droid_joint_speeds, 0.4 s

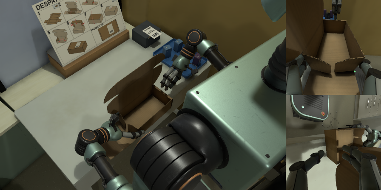R joints 10 10 95 51 -106 -87, 443 -145 89, -10 62 -78, -12 77 63, 45, tips 0 -31 146, 12 30 147, -12 30 146. L joints -5 8 90 71 -80 -1, 413 83 38, 13 -87 -47, -99 -15 0, 114, tips 0 66 145, 12 -65 147, -12 -65 146. Torso joints 716. Base. Camera -22 375 926, 47 -38 -80, -60 -80 3

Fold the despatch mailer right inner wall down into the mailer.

[0.00, 0.29, -0.78, 0.86, 0.28, -0.51, 0.64, 0.000, 0.000, 0.000, 0.000, 0.000, 0.000, 0.000, 0.000, 0.000, 0.00, 0.00, 0.00, 0.01, 0.00, 0.00, 0.21, 0.000, 0.000, 0.000, 0.000, 0.000, 0.000, 0.000, 0.000, 0.000, 0.000, 0.000, 0.000, 0.000]
